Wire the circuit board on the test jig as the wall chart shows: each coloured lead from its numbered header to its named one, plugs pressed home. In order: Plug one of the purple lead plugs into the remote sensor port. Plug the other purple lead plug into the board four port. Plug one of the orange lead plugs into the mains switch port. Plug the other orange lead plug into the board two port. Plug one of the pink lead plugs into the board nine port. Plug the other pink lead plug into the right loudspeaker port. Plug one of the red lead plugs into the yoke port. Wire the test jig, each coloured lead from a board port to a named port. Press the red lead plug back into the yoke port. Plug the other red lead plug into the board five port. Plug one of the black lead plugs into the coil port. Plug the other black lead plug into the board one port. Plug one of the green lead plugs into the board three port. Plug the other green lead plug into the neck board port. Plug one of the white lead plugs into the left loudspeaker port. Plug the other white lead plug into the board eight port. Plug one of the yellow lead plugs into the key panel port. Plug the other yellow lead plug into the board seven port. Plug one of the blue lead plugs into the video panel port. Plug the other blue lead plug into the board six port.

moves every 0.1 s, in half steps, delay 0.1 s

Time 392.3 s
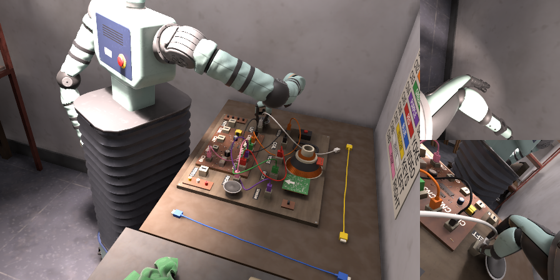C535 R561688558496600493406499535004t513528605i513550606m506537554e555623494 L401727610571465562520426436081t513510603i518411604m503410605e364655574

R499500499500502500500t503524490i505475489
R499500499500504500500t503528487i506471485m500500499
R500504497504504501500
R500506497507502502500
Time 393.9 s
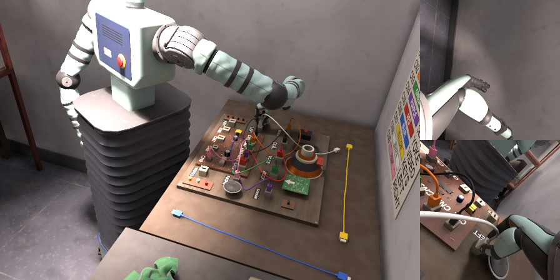C535 R561690558496600494407498538002t512529604i513550606m506537553e555625493 L401727610571465562520426436081t513510603i518411604m503410605e364655574

R501512499500496506500
R500512497503498497500
R500512497503500497500
hold
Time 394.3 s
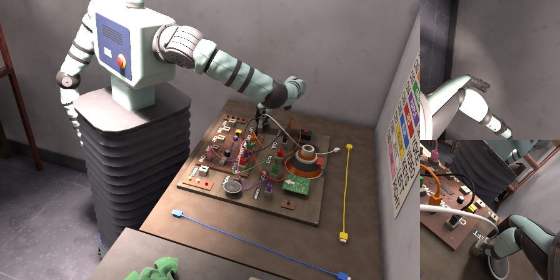C535 R561690558493600495407496536002t513529604i513550606m506537553e555625494 L401727610571465562520426436081t513510603i518411604m503410605e364655574

hold
R500506497t503521492i504478490
R499500499t501507498i501492498
R500498500t500499500i500501500
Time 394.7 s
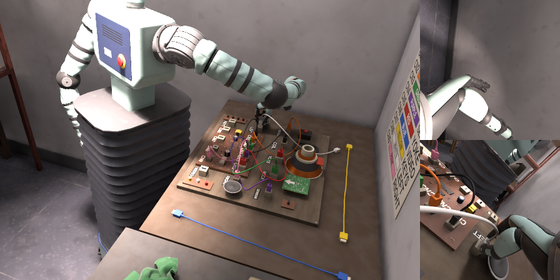C535 R561689558493600495407496536003t513528604i513550606m506537553e555625494 L401727610571465562520426436081t513510603i518411604m503410605e364655574

R500494500t500499500
R499482499t500498500i500501500
R499462499t500498500i500501500
R499432499t500495500i499505499m500500501
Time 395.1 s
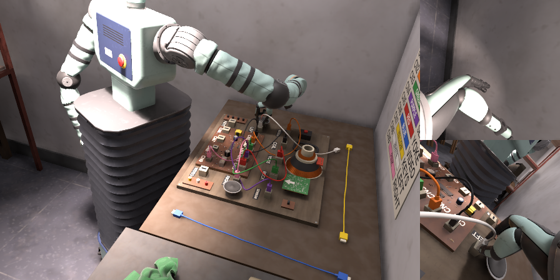C535 R561685558493600495407496536007t513526605i513553607m506537553e556623493 L401727610571466562520426436081t513510603i518411604m503410605e364655574

R499408499t500493500i500508499m500499504
R500394500t500495500i500506499
R500390500i500502500m500500506
R499390501m500500505
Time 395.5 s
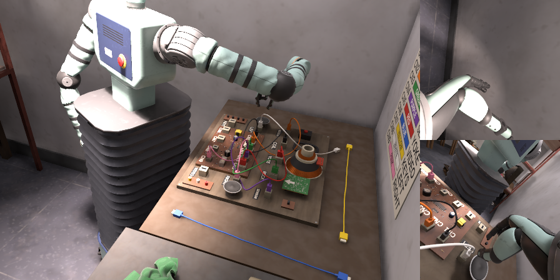C535 R561664557494600495407496537015t512520605i513559605m506536558e558612489 L401727610571465562520426436081t513510603i518411604m503410605e364655574

R499396501m500500504
R497424500
R499456501m500500501
R500480500
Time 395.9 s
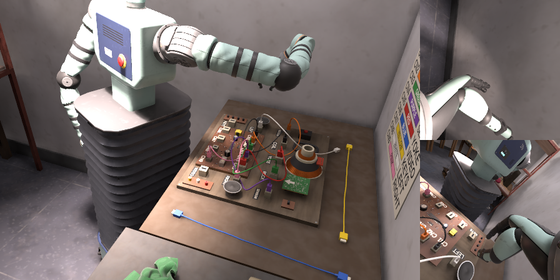C535 R561648557494600495407496536015t512520605i513559606m506536561e560605487 L401727610571465562520426436081t513510603i518411604m503410605e364655574

hold
hold
R499498501
hold
hold
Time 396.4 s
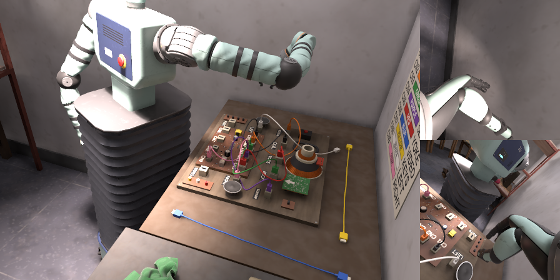C535 R561647557493600495407496537015t512520605i513559606m506536562e560604488 L401727610571466562520426436081t513510603i518411604m503410605e364655574

B498499505
B491496518
B482492536
B476489550
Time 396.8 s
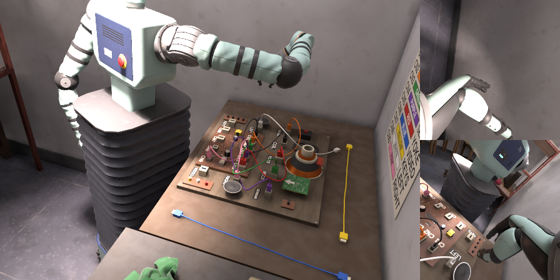C535 R559647562493600494405495531015t512520605i513559606m506536562e561604490 L396727604567466566524425438081t513510603i518411604m503410605e361655565

B473487557
B472487556
B475489549
B483493535
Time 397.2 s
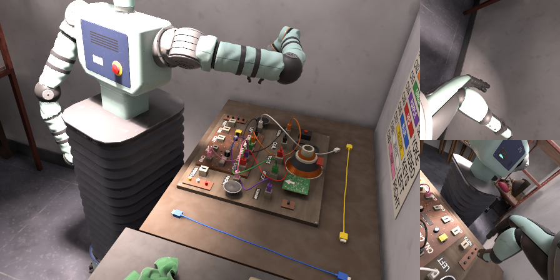C535 R548646567495600494401496515015t512520605i513559606m506536562e563604499 L381727582555465576533426442081t513510603i518411604m503410605e353655540

B492497518
hold
hold
hold
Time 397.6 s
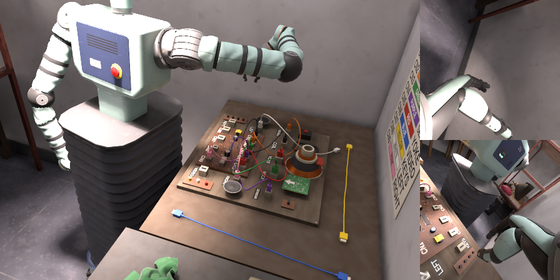C535 R547647570495600493401496512015t512520605i513559606m506536562e563604502 L379727580553466578535426443081t513510603i518411604m503410605e352655535

hold
hold
hold
R499496501 L499502501
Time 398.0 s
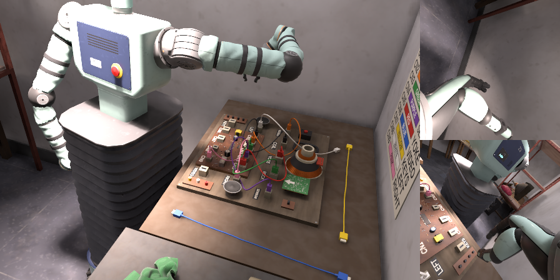C535 R547647569495600493401496512015t512520605i513559606m506536562e563604501 L379727579553465578535426443081t513510603i518411604m503410605e352655535

Re503506500 L499510501e501510501
R499496501e504510499 L500516500e500518500
Re504514499 L500520500e499522501
Re506514500 L499524499e500526503
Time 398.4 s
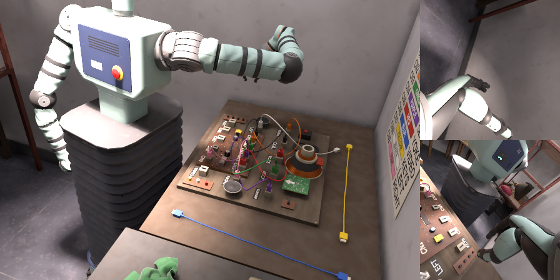C535 R547647569495600493401496512015t512520605i513559606m506536562e564606501 L379731579553466578535426443081t513510603i518411604m503410605e353659536

R497494500e506518500 L499530499e501530504
Re507520502 L499532501e503534503
Re507522502 L499534501e503536503
Re507524502 L499538499e503538506
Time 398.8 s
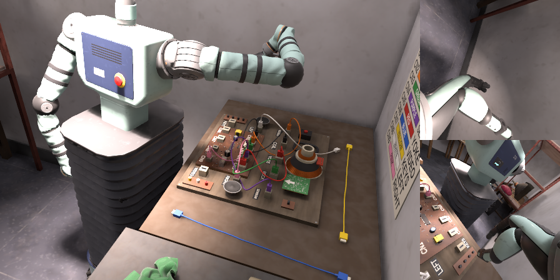C535 R547646569495600493401496512015t512520605i513559606m506536562e566610501 L379738579553466578535426443081t513510603i518411604m503410605e354667537

Re508524503 L499540499e503540506
Re508524503 L500538500e506540506
Re508526503 L500538500500500500500e506538506
R499496499e507524504 L499536501e504538507
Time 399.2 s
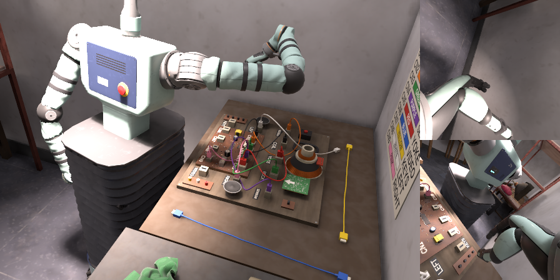C535 R547646569495600493401496512015t512520605i513559606m506536562e568616502 L379748579553466578535426443081t513510603i518411604m503410605e355676538

Re507524504 L499534501e504536507
Re507522504 L499530499e506532506
R497498500e504518504 L499526499e506528506
Re504516504 L500522500e504524504
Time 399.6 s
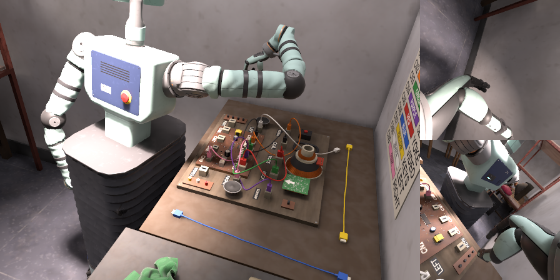C535 R547646569495600493401496512015t512520605i513559606m506536562e569620503 L379755579553466578535426443081t513510603i518411604m503410605e356683540

L500516500e504518504
R499498499 L497510500e503512503
L497504500e503508503
Le501504501
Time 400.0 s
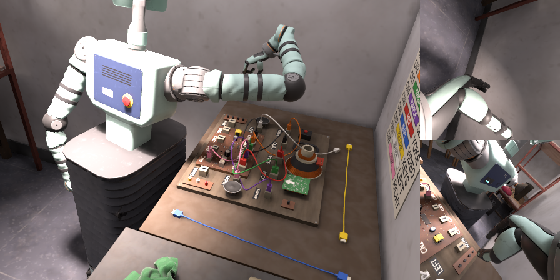C535 R547646569495600493401496512015t512520605i513559606m506536562e570622503 L379758579553466578535426443081t513510603i518411604m503410605e357686540

hold
hold
R499498499
R507488493503502500500
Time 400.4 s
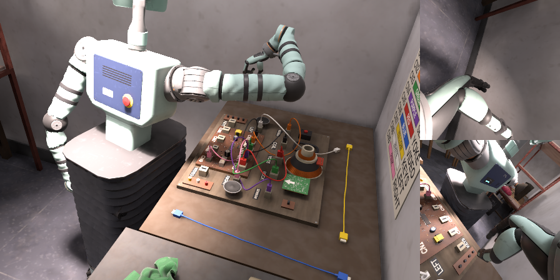C535 R547646569495600493401496512015t512520605i513559606m506536562e570622503 L379758579553466578535426443081t513510603i518411604m503410605e357686541

R521478488507506499500
R550476474516514496500
R578478460523522495500
R594488453526526492500
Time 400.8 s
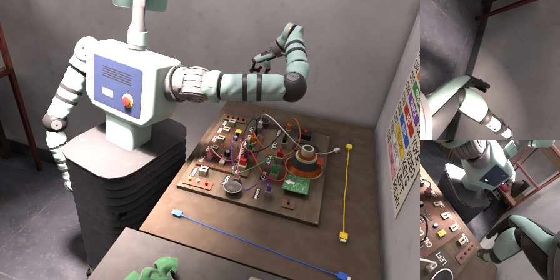C535 R558642564497600505403496522015t512520605i513559606m506536562e567617492 L379758580553466578535426443081t513510603i518411604m503410605e357686541

R598496452527526490500 L500500500
R600502450526526489500
R598508452524526488500
R597514453523524486500
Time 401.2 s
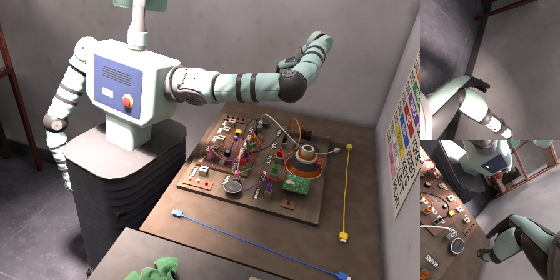C535 R581643554507597525409496540015t512520605i513559606m506536562e561608477 L379758579553466578535426443081t513510603i518411604m503410605e357686541

R597518453521524485500
R597516456523526483500
R598514455521526482500
R597516453520526480500
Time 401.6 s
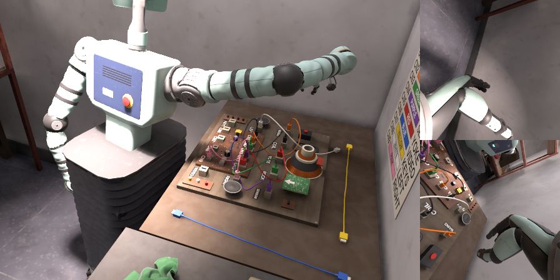C535 R604647544524589538417498556015t512520605i513559606m506536562e557602474 L379758579553466578535426443081t513510603i518411604m503410605e357686541

R594522456520526480500
R583544462519524482500
R573572468516522485500
R558592474512518486500
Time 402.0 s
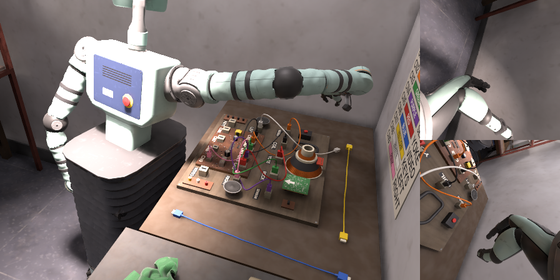C535 R624657535542579544428499570015t512520605i513559606m506536562e559608474 L379758579553466578535426443081t513510603i518411604m503410605e357686541

R547602479510514487500
R536606485509514489500
R527606488507512490500
R516590493504508493500
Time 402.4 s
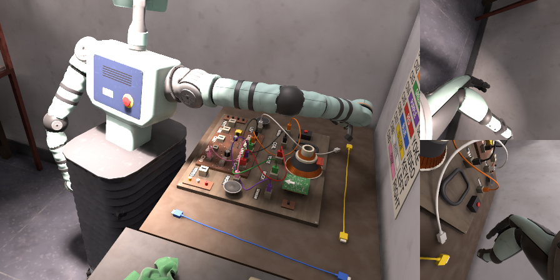C535 R633679530553572545436500576015t512520605i513559606m506536562e562623474 L379758579553466578535426443081t513510603i518411604m503410605e357686541

R504570499503506494500
R499542501
R497518503
hold
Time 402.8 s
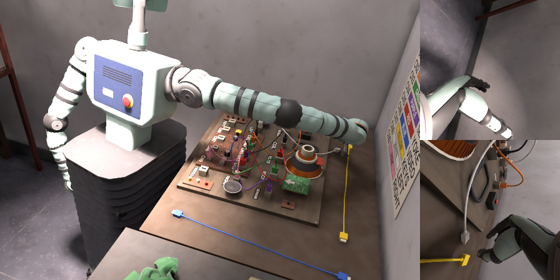C535 R635690530555571544437500578015t512520605i513559606m506536562e562631475 L379758579553466578535426443081t513510603i518411604m503410605e357686541

R496500501
hold
hold
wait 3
R497494503
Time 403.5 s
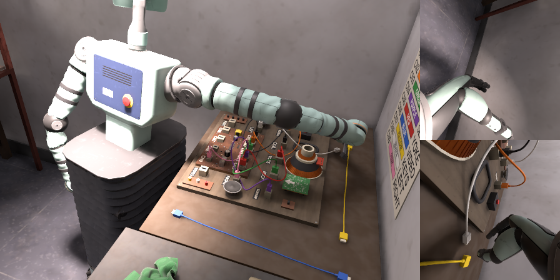C535 R634691530555571544438500578015t512520605i513559606m506536562e562631475 L379758579553466578535426443081t513510603i518411604m503410605e357686541

hold
R497496500
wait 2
R494518500500510500500
R493542498500520500500
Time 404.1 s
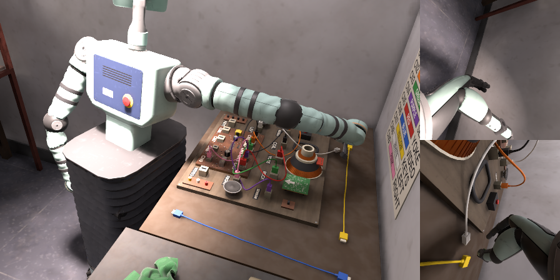C535 R634690530555571544437500578015t512520605i513559606m506536562e562631475 L379758579553466578535426443081t513510603i518411604m503410605e357686541

R496544499500514500500
R497538500
R497526500
R497512500
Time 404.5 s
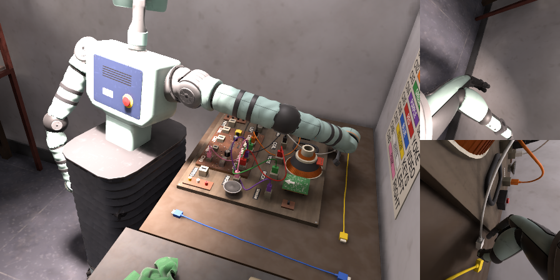C535 R634701530559571539445500583015t512520605i513559606m506536562e561636474 L379758579553466578535426443081t513510603i518411604m503410605e357686541

R497502500
hold
hold
Rt500503500i501496500
